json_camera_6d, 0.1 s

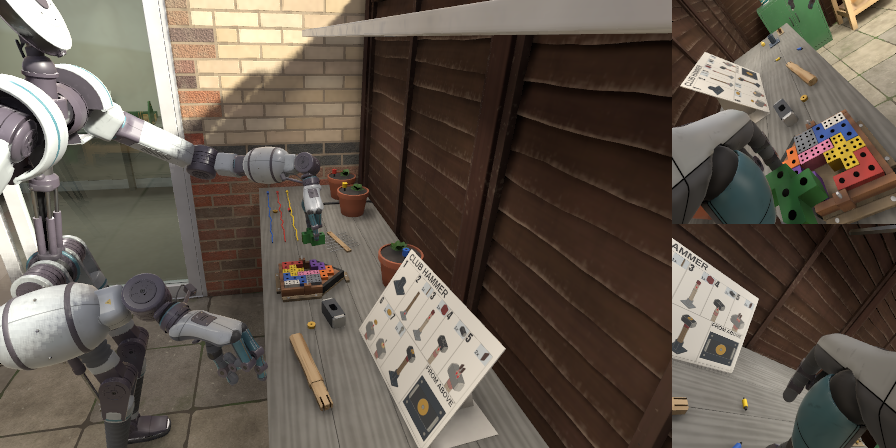R -185 306 808, 41 89 19, 84 -28 -46, 36, tips 22 19 153, 22 96 155, 8 54 93. L -87 25 1490, 2 90 43, -32 -40 86, 47, tips 22 -13 153, 21 -105 154, 9 -55 79. Base. Camera 1571, 2 -91 -42
{"right": {"position": [-0.185, 0.306, 0.808], "rotation": [0.356, -0.351, 0.866, 0.841, -0.283, -0.461], "gripper": 0.036, "thumb": [0.022, 0.019, 0.153], "index": [0.022, 0.096, 0.155], "middle": [0.008, 0.054, 0.093]}, "left": {"position": [-0.087, 0.025, 1.490], "rotation": [-0.948, 0.156, -0.278, -0.318, -0.401, 0.859], "gripper": 0.047, "thumb": [0.022, -0.013, 0.153], "index": [0.021, -0.105, 0.154], "middle": [0.009, -0.055, 0.079]}, "base": [0.000, 0.000, 0.000]}

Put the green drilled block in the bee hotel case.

{"right": {"position": [-0.185, 0.306, 0.808], "rotation": [0.355, -0.352, 0.866, 0.841, -0.284, -0.461], "gripper": 0.036, "thumb": [0.022, 0.019, 0.153], "index": [0.022, 0.096, 0.155], "middle": [0.008, 0.054, 0.093]}, "left": {"position": [-0.096, 0.063, 1.459], "rotation": [-0.974, 0.090, -0.209, -0.227, -0.409, 0.884], "gripper": 0.031, "thumb": [0.022, -0.026, 0.153], "index": [0.022, -0.094, 0.154], "middle": [0.009, -0.055, 0.079]}, "base": [0.000, 0.000, 0.000]}
